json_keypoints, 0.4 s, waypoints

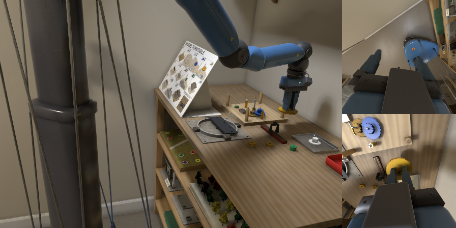R 513 -564 957, 0 1 -100, 64 -77 -1, 19. L 338 416 974, 0 0 -100, 0 -100 0, 94. Base. Camera -678 -551 1367, 85 36 -39, 40 -92 4
{"right": {"points": [513.7, -565.0, 1076.7, 501.1, -549.5, 956.8, 525.9, -579.2, 956.6]}, "left": {"points": [337.5, 416.0, 1094.3, 337.5, 359.1, 974.2, 337.6, 473.1, 974.3]}, "base": [0.0, 0.0, 0.000]}

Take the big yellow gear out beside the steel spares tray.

{"right": {"points": [505.7, -577.8, 1013.6, 499.4, -570.2, 893.6, 512.2, -585.6, 893.7]}, "left": {"points": [337.8, 416.1, 1094.1, 337.8, 359.3, 974.0, 337.8, 473.3, 974.2]}, "base": [-0.1, 0.0, 0.000]}
